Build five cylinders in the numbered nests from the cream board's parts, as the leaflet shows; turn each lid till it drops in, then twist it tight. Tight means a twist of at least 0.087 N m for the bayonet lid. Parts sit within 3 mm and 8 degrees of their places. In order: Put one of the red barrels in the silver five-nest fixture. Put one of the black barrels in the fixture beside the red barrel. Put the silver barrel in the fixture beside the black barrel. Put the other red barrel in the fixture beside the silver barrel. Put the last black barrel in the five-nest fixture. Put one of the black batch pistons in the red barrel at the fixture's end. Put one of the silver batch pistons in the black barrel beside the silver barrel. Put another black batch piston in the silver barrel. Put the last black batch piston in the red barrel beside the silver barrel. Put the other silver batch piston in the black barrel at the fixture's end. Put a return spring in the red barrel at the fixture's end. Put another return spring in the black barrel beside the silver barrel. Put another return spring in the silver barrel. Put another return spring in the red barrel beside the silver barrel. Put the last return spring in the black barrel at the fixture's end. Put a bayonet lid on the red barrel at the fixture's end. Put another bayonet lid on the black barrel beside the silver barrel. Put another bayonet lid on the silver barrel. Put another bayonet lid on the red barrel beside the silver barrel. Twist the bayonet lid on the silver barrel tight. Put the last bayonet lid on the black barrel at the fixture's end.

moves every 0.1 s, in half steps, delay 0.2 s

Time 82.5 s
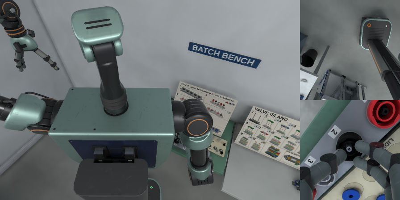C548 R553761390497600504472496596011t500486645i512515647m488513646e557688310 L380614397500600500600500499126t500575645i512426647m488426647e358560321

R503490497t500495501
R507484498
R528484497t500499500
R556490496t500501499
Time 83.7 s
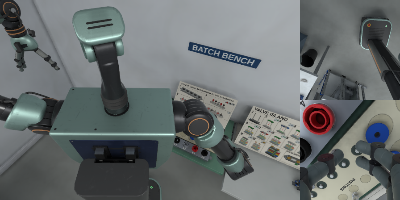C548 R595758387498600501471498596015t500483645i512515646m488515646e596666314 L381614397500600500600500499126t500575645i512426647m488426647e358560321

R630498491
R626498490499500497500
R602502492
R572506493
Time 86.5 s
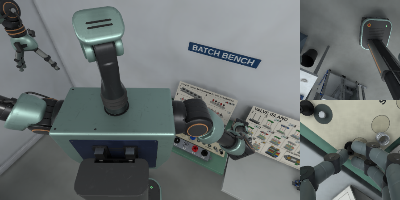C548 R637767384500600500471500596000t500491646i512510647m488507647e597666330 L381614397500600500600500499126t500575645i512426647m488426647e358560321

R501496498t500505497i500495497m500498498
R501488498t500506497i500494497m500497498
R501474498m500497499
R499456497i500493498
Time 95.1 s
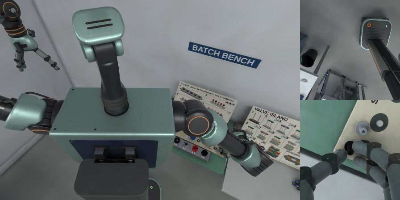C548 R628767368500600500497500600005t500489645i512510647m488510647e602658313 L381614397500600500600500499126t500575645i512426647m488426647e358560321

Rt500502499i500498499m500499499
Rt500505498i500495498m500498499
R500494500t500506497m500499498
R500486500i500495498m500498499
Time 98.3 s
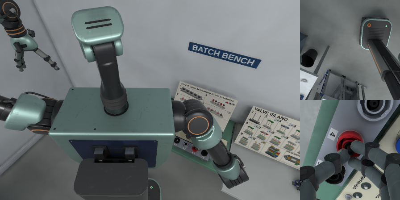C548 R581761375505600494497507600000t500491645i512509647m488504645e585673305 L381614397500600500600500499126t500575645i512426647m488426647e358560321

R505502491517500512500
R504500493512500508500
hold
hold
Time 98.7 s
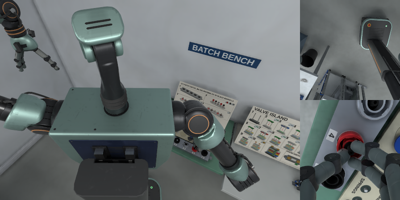C548 R582761374498600503497496600000t500491645i512509647m488504645e590666302 L381614397500600500600500499126t500575645i512426647m488426647e358560321

hold
Rt500502499i500497499
Rt500501500i500499500
Rt500498500i500502500m500502500
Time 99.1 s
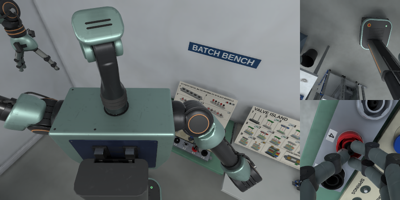C548 R582761374497600504497496600000t500491645i512509647m488504645e591666302 L381614397500600500600500499126t500575645i512426647m488426647e358560321

Rt500497500i500503500m500503500
Rt500496500i500504499m500505500
Rt500493500i500506500m500508501
Rt500492500i500506500m500507501
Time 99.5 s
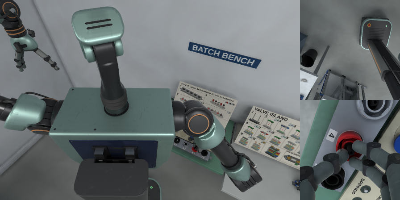C548 R582761374497600504497496600002t500490645i512512647m488506645e591666302 L381614397500600500600500499126t500575645i512426647m488426647e358560321

Ri500503500m500506501
hold
Ri500499500
R501496498t500501500i500498499m500499500
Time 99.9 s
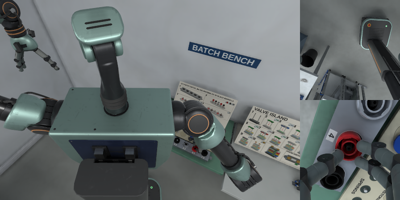C548 R582761374497600504497496600016t500482645i512517647m488514646e591666302 L381614397500600500600500499126t500575645i512426647m488426647e358560321

R501486498t500505499i500496499m500497499
R513482498500496500500
R534486499500488500500i500497499
R565494496499478497500t500498501i500502501m500503501
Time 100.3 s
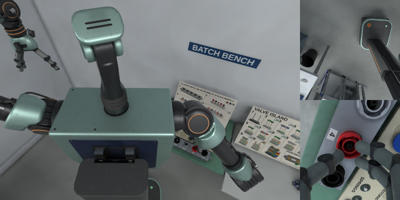C548 R583759374497600504496496600011t500486644i512514646m488512645e593664302 L381614397500600500600500499126t500575645i512426647m488426647e358560321

R596498497499470497500
R615498497497464497500
R623498497497462497500
R611500497499464497500
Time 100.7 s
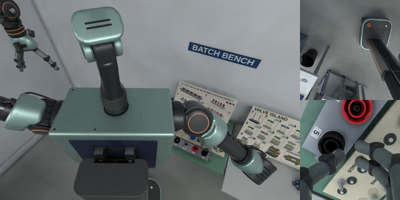C548 R601759373498600502476498597014t500484645i512515647m488515646e603654308 L381614397500600500600500499126t500575645i512426647m488426647e358560321

R583504496499472497500
R552508496499482497500
R523512495
R505510497
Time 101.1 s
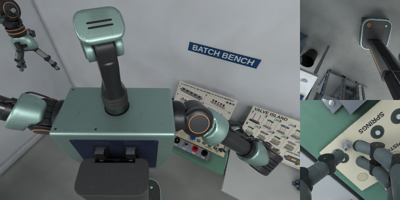C548 R619759373499600500457500590014t500484645i512515647m488515646e606651312 L381614397500600500600500499126t500575645i512426647m488426647e358560321

hold
hold
hold
R501504498500498500500
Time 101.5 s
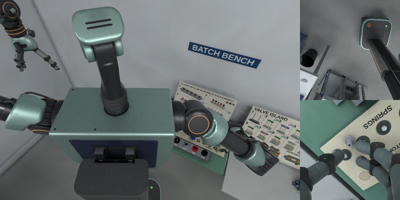C548 R621761373500600500456500590014t500484645i512515647m488515646e604654312 L381614397500600500600500499126t500575645i512426647m488426647e358560321

R501510498
R499518497
R499526497
R499522497
R499514497
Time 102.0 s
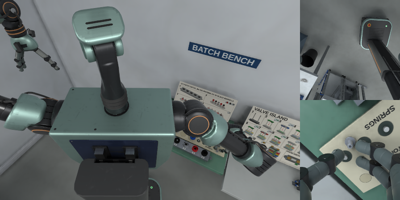C548 R621764373500600500455500589014t500484645i512515647m488515646e603657313 L381614397500600500600500499126t500575645i512426647m488426647e358560321

R501506498
hold
hold
hold
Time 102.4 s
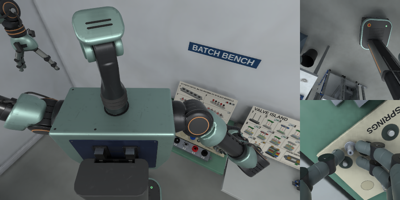C548 R621767373500600500455500589014t500484645i512515647m488515646e600661313 L381614397500600500600500499126t500575645i512426647m488426647e359560321

Rt500504500i500495500m500496500
hold
Rt500504500i500495500m500495500
Rt500504500i500495500m500495500
Rt500504500i500495500m500495500
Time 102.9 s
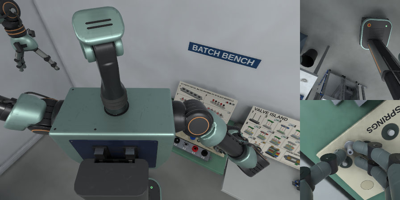C548 R621767373500600500455500589007t500488645i512511647m488512646e600661313 L381614397500600500600500499126t500575645i512426647m488426647e358560321

Rt500504500i500494500m500495500
Rt500501500i500498499m500498500
Rt500503498i500496498m500499499
Rt500505497i500495497m500498498
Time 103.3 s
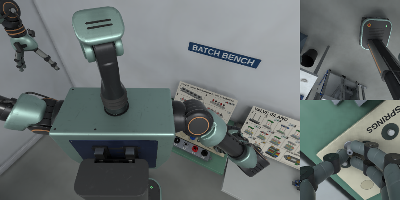C548 R621767373500600500455500589001t500490646i512509648m488506647e600661313 L381614397500600500600500499126t500575645i512426647m488426647e358560321

hold
R498494499t500505498i500494497m500498499
R498484499i500493498m500499500
R501466498t500504499
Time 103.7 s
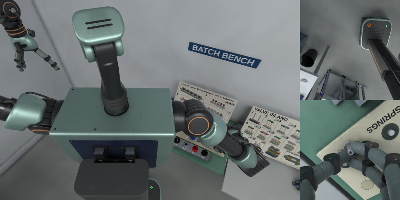C548 R621767373500600500455500589000t500491645i512509647m488505645e600660313 L381614397500600500600500499126t500575645i512426647m488426647e358560321

R499448496
R483450494500504500500
R460470488500508500500
R434486482500514500500
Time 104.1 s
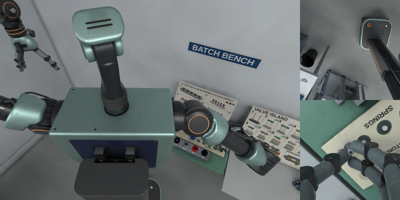C548 R621759373500600500455500589000t500491645i512509648m488504645e605653312 L381614397500600500600500499126t500575645i512426647m488426647e358560321

R409494476500518500500
R405498476502518501500
R424500481502516501500
R450502485499512502500
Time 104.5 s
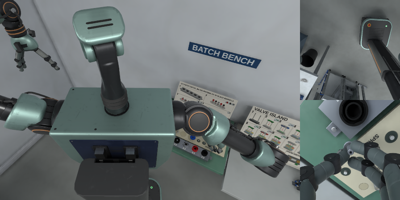C548 R603757368501600500466500594000t500491645i512509648m488504645e607647307 L381614397500600500600500499126t500575645i512426647m488426647e359560321

R477506492
R494506498
R500504500
hold
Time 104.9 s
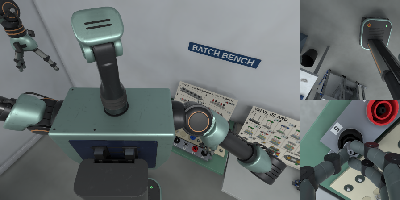C548 R596758367500600500471500596000t500491645i512509648m488504645e604651304 L381614397500600500600500500126t500575645i512426647m488426647e359560321

hold
hold
R501502498497500495500
R501506498496500492500
R500508500492500491500
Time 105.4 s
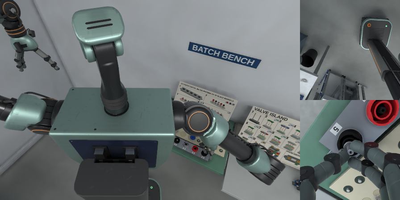C548 R597758367500600500471500596000t500491645i512509648m488504645e603652304 L381614397500600500600500499126t500575645i512426647m488426647e359560321

R497508501492500491500
R494504504496500492500
R492502504499500497500
R497502501503500503500
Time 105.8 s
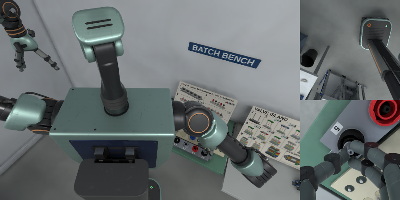C548 R596760367506600495472506596000t500491645i512509648m488504645e598659303 L381614397500600500600500499126t500575645i512426647m488426647e358560321

R501504496508500509500i500492496
R506504494510500514500
R507502492511500516500
R506500496509500511500
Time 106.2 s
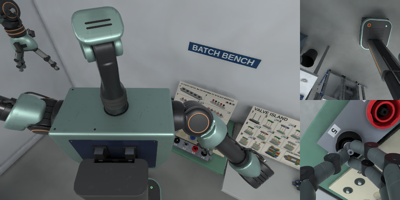C548 R596761367503600498471502596000t500491645i512508647m488504645e600656303 L381614397500600500600500499126t500575645i512426647m488426647e358560321

hold
hold
hold
R499500497t500502499i500496499
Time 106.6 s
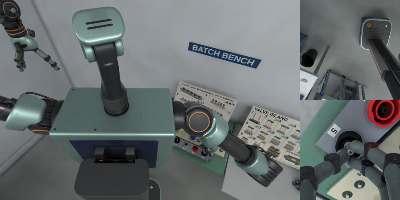C548 R597761367496600503471496596000t500491645i512508647m488504645e602653303 L381614397500600500600500499126t500575645i512426647m488426647e358560321

Rt500501500i500499500
Rt500498500i500501500m500502500
Rt500497500i500503499m500503500
Rt500496500i500504499m500505500
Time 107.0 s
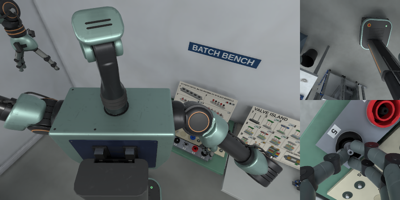C548 R597761367496600503471496596000t500491645i512509648m488504645e602653303 L381614397500600500600500499126t500575645i512426647m488426647e358560321

Rt500492500i500509500m500510501
Rt500490500i500508500m500510501
R501498498t500489500i500507500m500509501
Rt500491501i500503500m500505501
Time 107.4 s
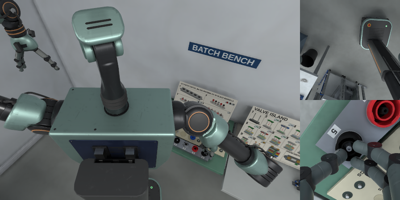C548 R596761367496600503471496596010t500486645i512515647m488511645e602653303 L381614397500600500600500499126t500575645i512426647m488426647e358560321

Rt500498501
R498494499t500503501i500499500
R498486499t500504500m500501500
R489482507
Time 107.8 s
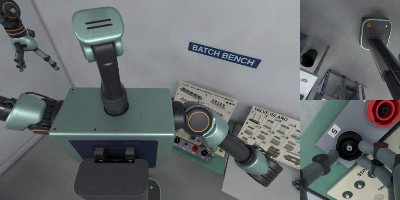C548 R597761367496600503471496596025t500476646i512519647m488517646e602653303 L381614397500600500600500499126t500575645i512426647m488426647e358560321

R475486523
R453492545
R430496565499500497500
R414498581
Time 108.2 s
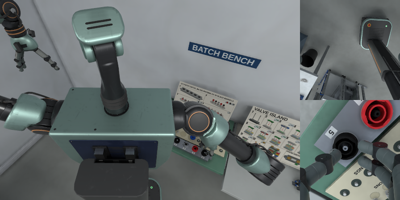C548 R593759370496600503471496596022t500480646i512518647m488518646e600656304 L381614397500600500600500499126t500575645i512426647m488426647e359560321

R407498587499500497500
R410498586
R407498587499500497500
R410498586
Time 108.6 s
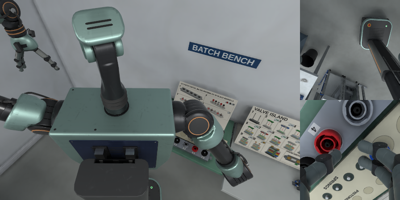C548 R575758387498600502471497596022t500480646i512518647m488518646e578680312 L381614397500600500600500499126t500575645i512426647m488426647e359560321

R407498587
R411500584499500497500
R412498584
R422500575
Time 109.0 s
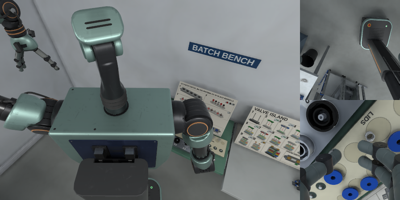C548 R556758406499600501471498596022t500480646i512518647m488518646e553691329 L381614397500600500600500499126t500575645i512426647m488426647e359560321

R442504554498500499500
R464510532
R485512512
R497510501
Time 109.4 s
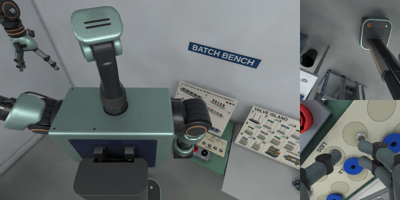C548 R541759420500600500471500596022t500480646i512518647m488518646e541692341 L380614397500600500600500500126t500575645i512426647m488426647e358560321

R503504499
hold
hold
hold
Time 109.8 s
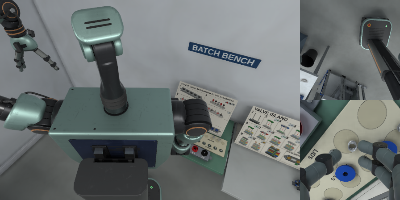C548 R539761422500600500471500596022t500480646i512518647m488518646e539691343 L381614397500600500600500499126t500575645i512426647m488426647e358560321

hold
hold
hold
R503498497
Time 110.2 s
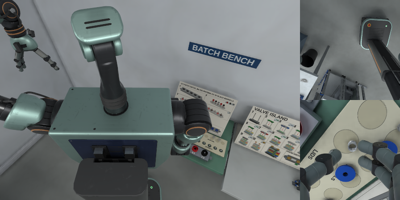C548 R539761422500600500471500596022t500480646i512518647m488518646e539691343 L380614397500600500600500500126t500575645i512426647m488426647e358560321

hold
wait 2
R502504501
R503512503
R504524501
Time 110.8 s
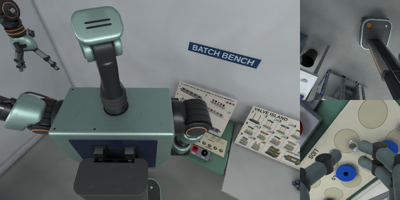C548 R540761422500600500471500596022t500480646i512518647m488518646e539691343 L380614397500600500600500499126t500575645i512426647m488426647e358560321

R503532499
R501526498
R501516498
R501508498
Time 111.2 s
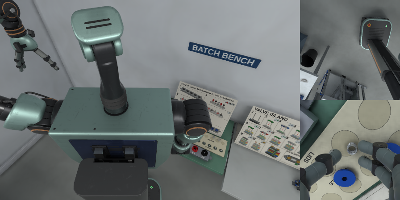C548 R540767422500600499471501596022t500480646i512518647m488518646e539691345 L380614397500600500600500499126t500575645i512426647m488426647e358560321

hold
hold
Rt500505500i500496500m500496500
Ri500495500
Rt500505500i500495500m500496500
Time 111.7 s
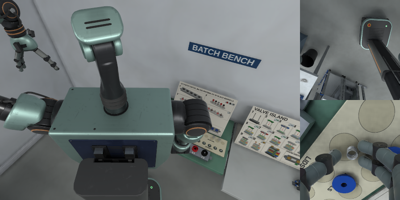C548 R540768422500600500471500596022t500480646i512518647m488518646e539691345 L380614397500600500600500499126t500575645i512426647m488426647e358560321

Rt500505500i500495500m500496500
Rt500505500i500495500m500496500
Rt500505500i500494500m500496500
Rt500501500i500494500m500495500
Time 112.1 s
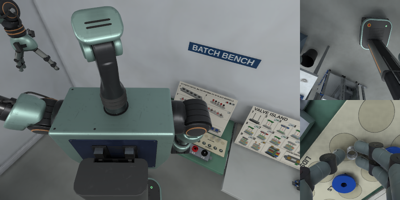C548 R540768422500600500471500596011t500486646i512513647m488514646e539691345 L380614397500600500600500499126t500575645i512426647m488426647e358560321

Rt500503499i500498499m500499500
Rt500506497i500497497m500497498
Ri500498498m500498498
R501496498t500507498i500496499m500496499
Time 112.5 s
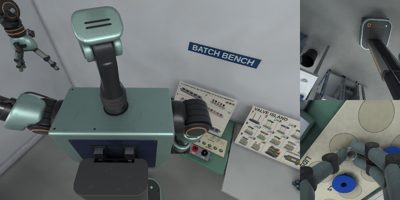C548 R540768422500600500471500596006t500488646i512510647m488511647e539691345 L380614397500600500600500499126t500575645i512426647m488426647e358560321

R501488498t500506498i500495499m500496499
R501478498
R501462496
R501450490
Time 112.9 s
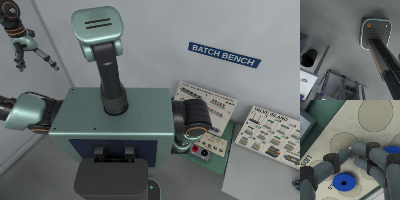C548 R540766422500600500471500596005t500490646i512510647m488512647e539691344 L380614397500600500600500499126t500575645i512426647m488426647e358560321

R499458466
R495476439
R493492413500500500500
R493498403
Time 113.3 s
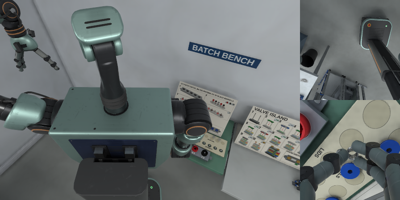C548 R539758416500600500471500596005t500490646i512510647m488512647e539692336 L380614397500600500600500499126t500575645i512426647m488426647e358560321

R493500415
R494502437
R498506470500500500500
R501508490
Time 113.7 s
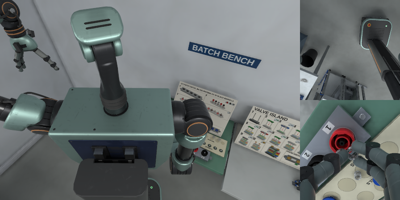C548 R537758398500600500471500596005t500490646i512510647m488512647e537692319 L380614396500600500600500499126t500575645i512426647m488426647e358560321

hold
hold
hold
hold
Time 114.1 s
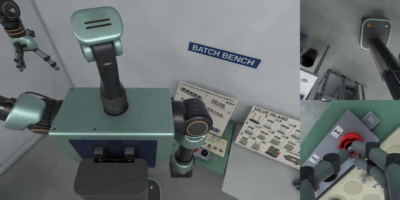C548 R537759397500600500471500596005t500490646i512510647m488512647e537692318 L380614397500600500600500500126t500575645i512426647m488426647e359560321

R501502496502500501500
R502504494
R501506496501500503500
R501508498
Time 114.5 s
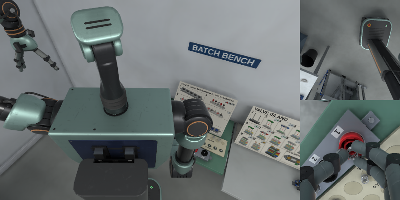C548 R537760397500600501471499596005t500490646i512510647m488512647e537692317 L380614397500600500600500499126t500575645i512426647m488426647e358560321

R503508499
hold
R501500498
hold
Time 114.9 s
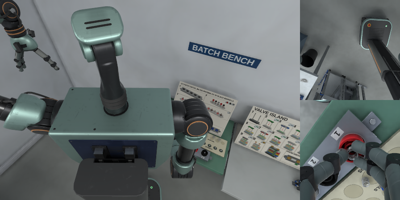C548 R537761397499600501471499596005t500490646i512510647m488512647e538692317 L380614397500600500600500499126t500575645i512426647m488426647e358560321

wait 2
Rt500502499i500497499m500497499
Rt500499500i500499500m500499500
Rt500499500i500502500m500502500
Rt500497500i500503500m500503500
R503500497t500496500i500504500m500504500
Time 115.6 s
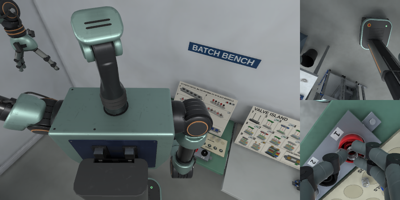C548 R537761397499600501471499596007t500488646i512511647m488513647e538692317 L380614397500600500600500499126t500575645i512426647m488426647e359560321

Rt500492500i500508500m500507500
Rt500491500m500505500
Rt500494500i500506500m500502500
Rt500499500i500503499
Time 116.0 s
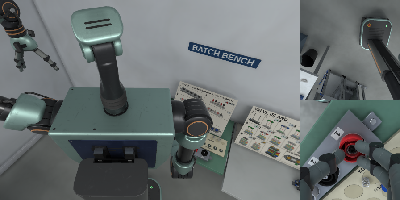C548 R537761397499600501471499596020t500481646i512517647m488519647e538692317 L380614397500600500600500499126t500575645i512426647m488426647e358560321

Ri500502499
R500494500i500500499
R500486500i500499500
R497482516
R493488540
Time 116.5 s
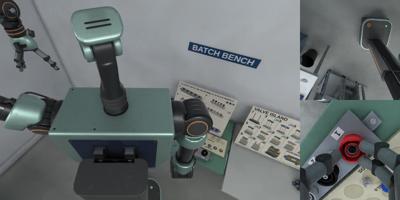C548 R537761397499600501471499596022t500480646i512520646m488519647e538692317 L380614397500600500600500499126t500575645i512426647m488426647e358560321

R483492575
R478496604
R473498624499500497500
R472498626
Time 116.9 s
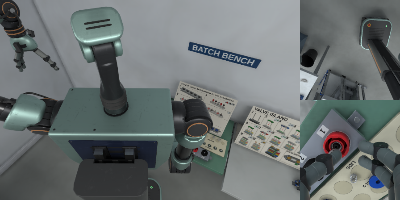C548 R535758408499600501471499596022t500480646i512519646m488519647e535693332 L380614397500600500600500500126t500575645i512426647m488426647e359560321

R474498616
R481502588
R488506553
R496510524
